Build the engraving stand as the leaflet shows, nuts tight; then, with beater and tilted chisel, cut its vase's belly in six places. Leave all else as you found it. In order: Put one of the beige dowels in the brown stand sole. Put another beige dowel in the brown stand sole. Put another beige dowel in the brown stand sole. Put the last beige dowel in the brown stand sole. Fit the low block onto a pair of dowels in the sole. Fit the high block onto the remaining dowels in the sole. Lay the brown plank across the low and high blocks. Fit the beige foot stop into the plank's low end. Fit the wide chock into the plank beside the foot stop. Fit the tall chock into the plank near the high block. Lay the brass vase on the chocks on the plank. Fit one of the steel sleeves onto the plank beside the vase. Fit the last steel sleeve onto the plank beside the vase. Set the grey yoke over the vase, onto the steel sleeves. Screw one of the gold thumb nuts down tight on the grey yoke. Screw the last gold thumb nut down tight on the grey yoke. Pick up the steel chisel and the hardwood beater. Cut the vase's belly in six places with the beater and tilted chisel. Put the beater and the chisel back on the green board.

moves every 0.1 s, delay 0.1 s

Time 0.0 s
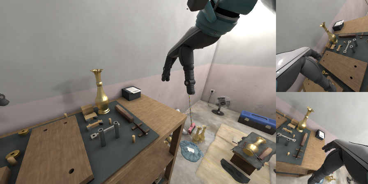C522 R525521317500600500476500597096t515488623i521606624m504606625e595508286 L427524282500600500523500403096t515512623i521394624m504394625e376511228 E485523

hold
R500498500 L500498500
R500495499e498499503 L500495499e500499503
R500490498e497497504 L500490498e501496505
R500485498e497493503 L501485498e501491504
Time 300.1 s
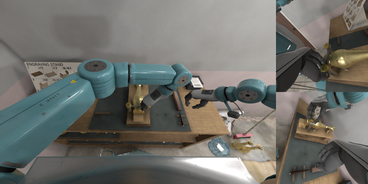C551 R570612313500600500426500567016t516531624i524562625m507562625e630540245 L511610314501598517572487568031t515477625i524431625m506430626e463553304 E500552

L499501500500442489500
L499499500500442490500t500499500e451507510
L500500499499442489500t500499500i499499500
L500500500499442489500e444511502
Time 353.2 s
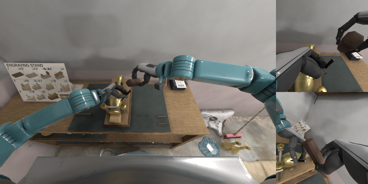C551 R497586334463592511442467575029t513525624i523568625m507569625e601553292 L480604327572569508519492402004t516463624i524444626m507444626e385585268 E500552

hold
hold
R498499500498502498500t506532488 L498500499500500499500
R497499500497505496500 L497501499499499498500
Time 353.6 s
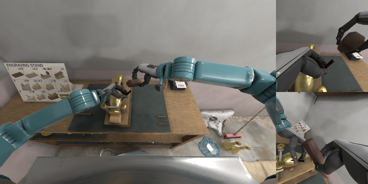C551 R497586334463593510443469576029t513525624i523568625m507569625e600553292 L480604326572569508519491402004t515463624i524444626m507444625e385585268 E500552

R497499500 L497502500
L498502501
L498502501
R503497500 L498502501e497497501
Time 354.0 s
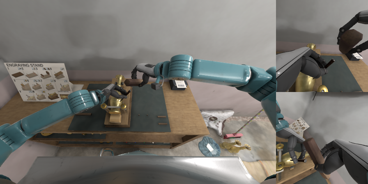C551 R497586334466594510445472578029t515525624i523568625m507569625e598552294 L479605327573568508519490402004t515463624i524443626m507444625e384585267 E500552

R514483505
R519478508
R487515495500500499500e489508506
R451556480e459540517
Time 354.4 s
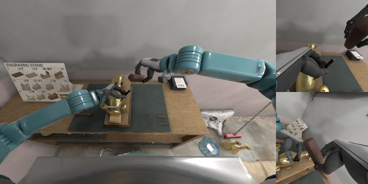C551 R499583335467594510445472578029t515525624i523568625m507569625e599550293 L478605327573568508519490402004t516463624i524444626m507445625e383584267 E500552

R454550481500500500500e463539513
R484516492
R515485502 Lm499504498
R529466510
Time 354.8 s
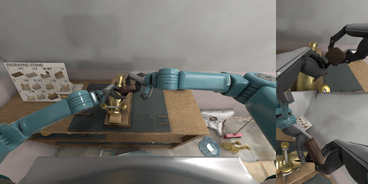C551 R491593331467594510444472578029t515524624i523568625m507569625e593557296 L478605327573568508519490402004t516464625i524444626m506445625e383584267 E500552

R519468511500500497500 L502496499500500499500
R500483503500501494500 L503493497500501497500
R489491499500501493500 L498493497500501493500
R488492499500501493500 L492495499500502489500
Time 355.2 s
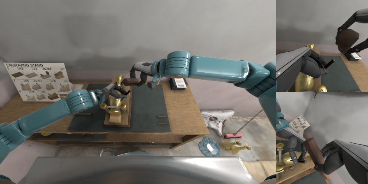C551 R494583333473596510443476579029t515524624i523568625m507569625e594549297 L479603326576565507518489402004t515463624i524444626m506444625e382583266 E500552

R488492499500501492500 L490497499500502487500
R488493499500501492500 L489497500500502488500
R488493499500502493500e479484510 L491497500500502490500
R489492499500502493500 L493498500500501492500
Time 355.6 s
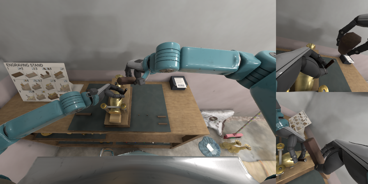C551 R489581333484598510443482580029t515524624i523568625m507569625e585543302 L475601326586551504513486402004t515463624i524444626m506444625e376579260 E500552

R489492499500501492500 L496498500500501495500
R490493499500500493500 L497499500500500497500
R493495499500500496500 L498499500500500498500
hold
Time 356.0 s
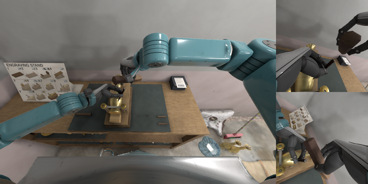C551 R486578333493599510442488580029t515524624i523568625m507569625e577538305 L474600326589546503511485402004t515463624i524444626m506444625e375578258 E500552

hold
hold
R501500501 L500501500498499501500
R502501501501499501500 L500502501496498501500
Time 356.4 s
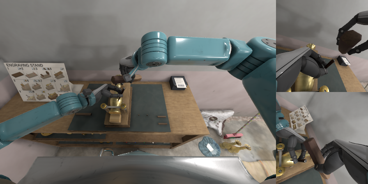C551 R486578333493599510442488580029t515524624i523568625m507569625e577538305 L474600326589546503512485402004t515463624i524444626m506444625e374578258 E500552

Rt503533488i499484495 L500502502
L500503502498499501500
L499503501
R501496500 L499503501
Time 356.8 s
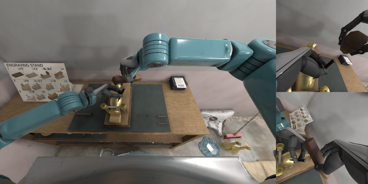C551 R486578333492599511441487580029t515524624i525567625m507569625e578539305 L474602326588547503514481403004t515463624i524444626m506444625e375578259 E500552

R509480505 L499502501499500500500
R513473507
R491518496
R467568482e470537508
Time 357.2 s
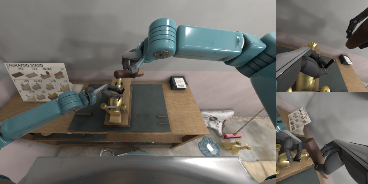C551 R489572335492599512442486580029t515524624i525567625m507569625e580535304 L473602327588547503514480403004t516463625i524444626m506444625e375578259 E500552

R469561482
R489519493
R510481502 Lm500504499
R520460510 L502496501
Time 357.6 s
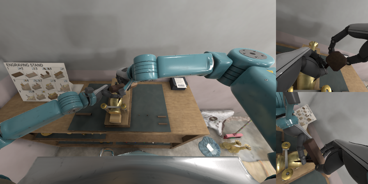C551 R482587330493599511441487580029t514524624i525567625m507569625e574544306 L473602327588547503514480403004t516464625i524444626m506445625e375578259 E500552

R511464510500500498500 L501495498501500499500
R496483503500500495500 L500493496500501497500
R487494500500500493500 L496495497500501493500
R486496499500500492500e476485504 L491497500500502490500
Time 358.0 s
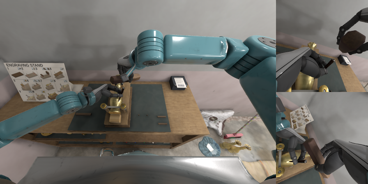C551 R483577333498599511441490580029t514524624i525567625m507569625e572536306 L473600326590543502512479403004t515463625i524444626m506444626e374577258 E500552

R487495500501500492500 L489499500500502488500
R487495500501500493500 L489499500500502487500
R487496499500500493500 L491500500500502490500
R488496499500501493500t506533488 L493499501500501493500
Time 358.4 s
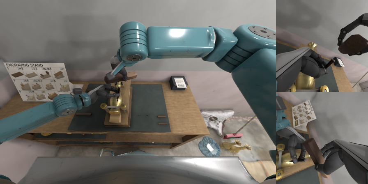C551 R478575333509599511440497580029t514524624i525567625m507569625e562531307 L469599326596527499505478403004t515463624i524444626m506444626e370572255 E500552

R488496499501501493500 L495500500500501495500
R488496499501500494500 L497500500500501496500
R492497499500500496500
hold
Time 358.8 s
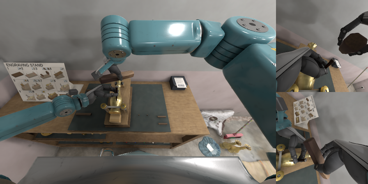C551 R473574332518598511440502580029t516524625i525567625m507568625e553528307 L468599326598522498503477403004t515463624i524444626m506444626e369569256 E500552

hold
hold
hold
hold
R501500500500498501500 L500500500499500502500
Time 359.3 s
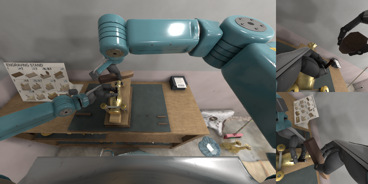C551 R473574332518598511440502580029t516524625i525567625m507568625e553528307 L468599326598522498503477403004t515463624i524444626m506444626e369569256 E500552

R502500500501497502500 L499500501499501504500m500507497
L499501502
L499503502500500502500
L499503501
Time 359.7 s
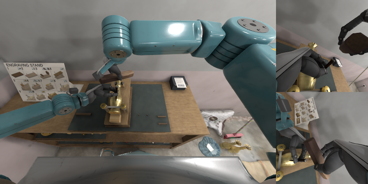C551 R474574332516598513438500579029t516524625i525567625m507568625e555529307 L467599326597525497503477403004t515463625i524444626m507444626e369568257 E500552

R501496501 L500502501
R505479505
R506471507 L500501500
R495519496t502533488m499484494e497508501
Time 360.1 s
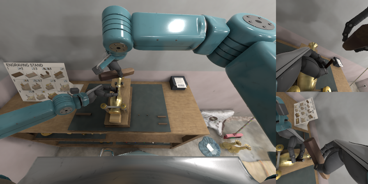C551 R475567334516598512438500579029t516524625i525567625m507568625e556525307 L467600327596526497504477403004t516463625i524444626m507445626e369569257 E500552

R484573483e486535504
R486566483e487533503
R495521493e494509500
R505478503
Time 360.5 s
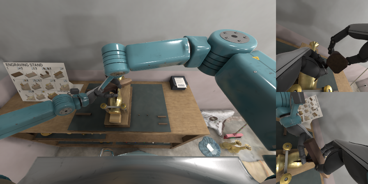C551 R471586330516598513439500579029t513525624i525567625m507569625e552535308 L467601326596527497504476403004t516464625i523444626m507446625e369569256 E500552

R511455510t507533488 L501495502
R510457511 L501494502
R505472507 L502489502
R503482504 L502482502
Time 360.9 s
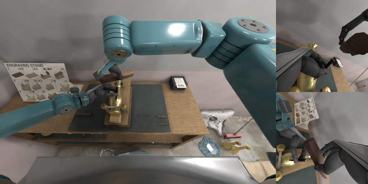C551 R474572333516598512438500579029t515524625i525567625m507569625e555528307 L468598327596526497504477403004t516464625i524444626m507445626e369568257 E500552

R503486503 L502479503
R502492502 L502486502
hold
hold
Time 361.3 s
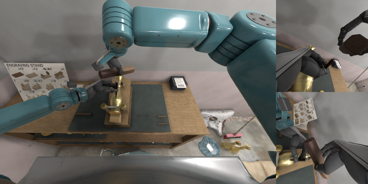C551 R475568334516598512438500579029t516524625i525567625m507569625e556526307 L468593328596526497504477403004t516464625i524444626m507445626e369567258 E500552

L500500500
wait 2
R507502502500498500500
R514508504501495499500
R523521506503492499500
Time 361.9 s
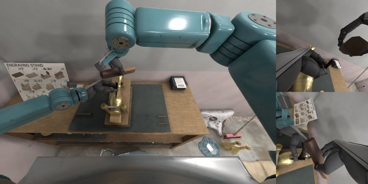C551 R477569335516598513437500577029t516524625i525567625m507569625e558526307 L468593328596526497504477403004t516464625i524444626m507445626e369567258 E500552

R529534506505490499500e536518499
R533541506505488499500e541522496
R533543506504487498500e539524494 L501498500501501501500
R533543506504488498500e539525491 L505494499502503502500e499494507
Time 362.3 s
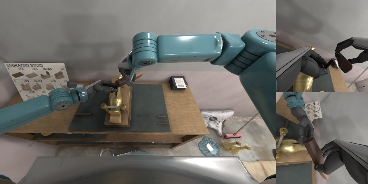C551 R491586338515596523424496565029t516524625i525567625m507569625e576536305 L469592328596527497503477403004t516464625i524444626m507445626e369567258 E500552

R534544506505488498500e538525488 L511491498505506504500
R534543507505488499500e537522485 L521502497510513508500
R534544506505488499500 L532519494515519512500
R534543507505488499500 L537528494518521515500
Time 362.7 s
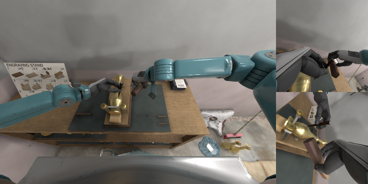C551 R505604341512594533413494550029t516524625i525567625m507569625e591546299 L477594326591538485488491401004t516464625i524444626m507445626e372565267 E500552

R534543507505487498500 L539530493518522515500
R534543506505487498500 L539530493518522515500
R534543506505488499500 L539530493519523515500
R534543506505488499500 L540531492519523516500
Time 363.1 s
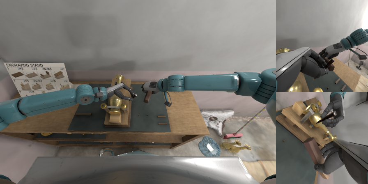C551 R520623343508591541406493532029t516524625i525567625m507569625e601554291 L493608322573562472456511411004t516464625i524444626m507445626e384567283 E500552

R534543507505488498500 L540530492519522516500
R534543507505488498500 L540531491518522515500
R533542506504488499500 L540531491518522515500e545498531
R528539505504490499500 L540530491518522515500t503479492i498511496m499506497
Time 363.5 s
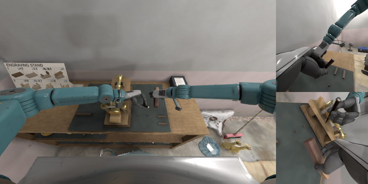C551 R534641346502588548401494514029t516524625i525567625m507569625e604557287 L509623318547584472426519435004t515464625i524444626m507445626e402568297 E500552

R521535504503492499500 L540530490519522515500
R512528502502495499500t502533488 L540531489519522515500
R505519501 L540532489518522515500
R501510500 L540531490518522515500
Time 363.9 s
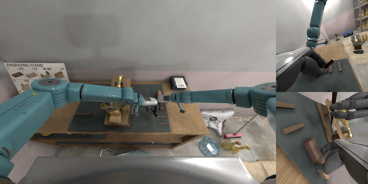C551 R540654347499586551400495506029t515524625i525567625m507569625e602563288 L525637313520597486406515468004t515463625i524444626m506444626e426568304 E500552

R500503500 L539531490518522514500
L532530491515518512500e554508494
L524528493512513509500e539518488
L514523495507507505500e521522486
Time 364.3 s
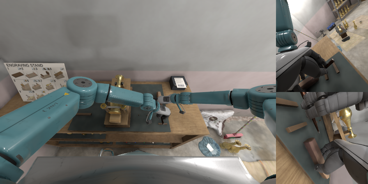C551 R540655347499586551400495506029t515524625i525567625m507569625e601563288 L538650310501600505400501496004t515463625i524444626m506444626e449571302 E500552

L506517498503503502500e508520488
L501509500e502512493
hold
hold
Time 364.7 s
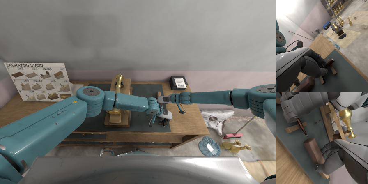C551 R540654347499586551400495506029t515524624i525567625m507569625e602563288 L540655310499600508400499499004t515463625i524444626m506444626e451576299 E500552

hold
Rt503526492i497488496m499488495 L500501500t503485495i498509497m499505498
Rt501509498i499496499m500496499 Lt501495498i499503499m500502499
Rt500499500i500501500m500501500 Lt500501500i500499500m500499500
Rt500499500i501501500m500501500 Lt500501500i500499500m500499500
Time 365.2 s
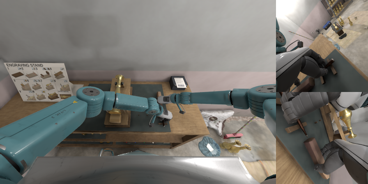C551 R540654347499586551400495506031t516523625i524569625m507570626e601563288 L540655310500600508400500499007t515465625i524443626m506443626e451576299 E500552

Rt500499500i501502500m500502500 Lt500501500i500498500m500498500
Rt500499500i500502500m500502500 Lt500502500i500497500m500497500
R500500500t500494499i500505500m500505499 Lt500505500i500494500m500494500
Rt500489499i499511500m500510499 Lt500510500i500490500m500490500
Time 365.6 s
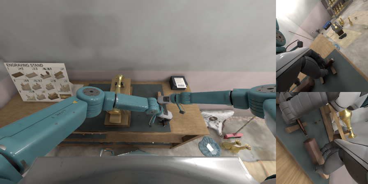C551 R540654347499586551400495506037t515520625i525572625m507573625e601563288 L540655310500600508400500499013t515467625i524440626m506440626e451576299 E500552

Rt500491500m500509500 Lt500507500
Rt500495500 Li500496499
Rt500499500
hold
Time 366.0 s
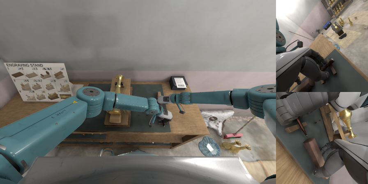C551 R540654347499586551400495506054t515512624i524581625m507581625e601563288 L540655310500600508400500499027t515474625i524432625m506432625e451576299 E500552

Lm500500499
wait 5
L500496500
L500492500e495501501
L500489500e494502501
L501489499e496501500
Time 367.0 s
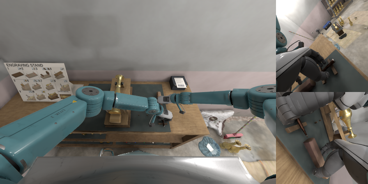C551 R540654347499586551400495506054t515512624i524581625m507581625e602563288 L540652310500600508400500499027t515474625i524432625m506432625e450576299 E500552

L508491502497501500500e506502497
L515496503494502500500e516506492
L515501502495501500500e517509490
L510505501497501499500e513509491
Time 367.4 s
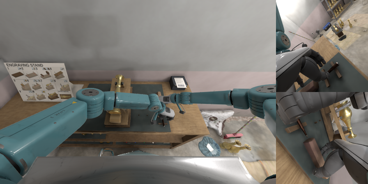C551 R540654347499586551400495506054t515512624i524581625m507581625e601563288 L544650310500600503400500501027t515474625i524432625m506432625e454579297 E500552

L505506501e507507493
L502505501499500500500e504506495
Le501504497
hold
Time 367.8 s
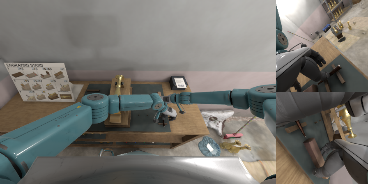C551 R540654347499586551400495506054t515512624i524581625m507581625e602563288 L546651311500600500400500501028t515475625i524432625m506432625e457581295 E500552

hold
R500490500 L499502500t501499499
R500479500 L499503500e498505497
R502469500 L498503500e497507496
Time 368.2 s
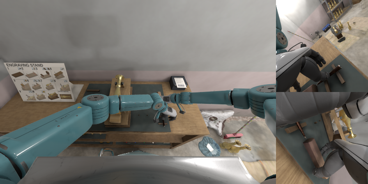C551 R540651347499586551400495506054t515512624i524581625m507581625e603560288 L546652311500600500400500501028t515475624i524432625m506432625e456582294 E500552

R506463499 L496503500e496507496
R511460497 L495502500
R514461496 L495502500
R516464496 L496501500
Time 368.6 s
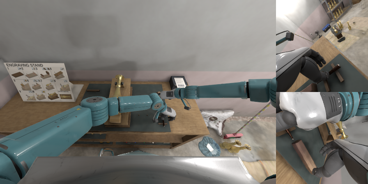C551 R543636346499586551400495506054t515512624i524581625m507581625e609545286 L544652311499600500400499501027t515473624i524432625m506432625e455583293 E500552

R516467496 L497501500t500500501
R513475497 L497501500
R509483498 L496501500t500500501
R505491499 L496501500
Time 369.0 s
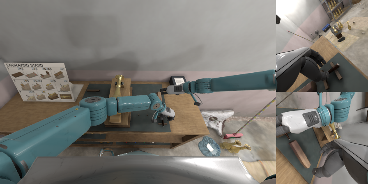C551 R549623345499586551400495506054t515512624i524581625m507581625e611533283 L543652311500600500400500501027t515474624i524432625m506432625e453584294 E500552

R501497500 L497499500
L498494500
L499489500
L500483500
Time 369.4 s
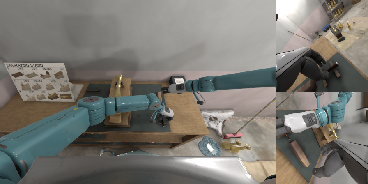C551 R550622345499586551400495506054t515512624i524581625m507581625e611532283 L542651310500600500400500501027t515474625i524432625m506432625e451583295 E500552

L499478500
L497471500
L494465501
L490462501
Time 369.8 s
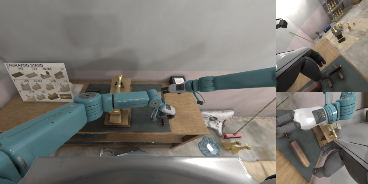C551 R550622345499586551400495506054t515512624i524581625m507581625e611532283 L541642310500600500400500501027t515474625i524432625m506432625e449580297 E500552

L487462500
L486464500e482482511
L487468500e484483510
L490476500
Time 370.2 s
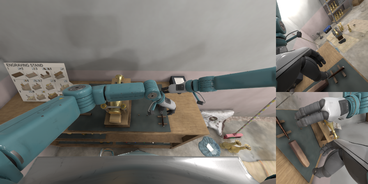C551 R550622345499586551400495506054t515512624i524581625m507581625e611532283 L535624311500600501400500501027t515474625i524432625m506432625e440572303 E500552

L493484500
L497491500
hold
hold
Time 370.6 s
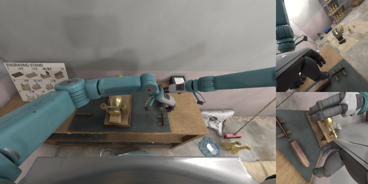C551 R550622345499586551400495506054t515512624i524581625m507581625e611532283 L533618311500600500400500501027t515474625i524432625m506432625e438569304 E500552

hold
L504508500500501500500
L509518500
L515528499500502500500
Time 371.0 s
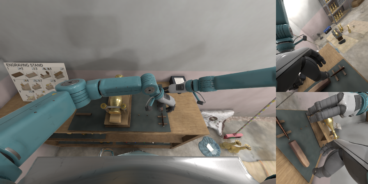C551 R550622345499586551400495506054t515512624i524581625m507581625e611532283 L534620311500600500400500502027t515474625i524432625m506432625e439570304 E500552

L519533499500503500500
L521537499500503499500
L520538500501503499500
L515536500
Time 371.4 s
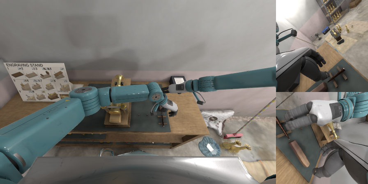C551 R550622344499586551400495506054t515512624i524581625m507581625e611532283 L543637310500600500400500506027t515474625i524432625m506432625e450578298 E500552

L510531500500501500500
L504525500
L501518500
L500510500
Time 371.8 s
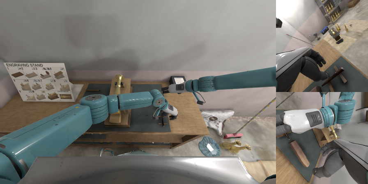C551 R550622345499586551400495506054t515512624i524581625m507581625e611532283 L546648310500600500400500507027t515474625i524432625m506432625e456582294 E500552

hold
L500500500
hold
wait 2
L500504500501500500500
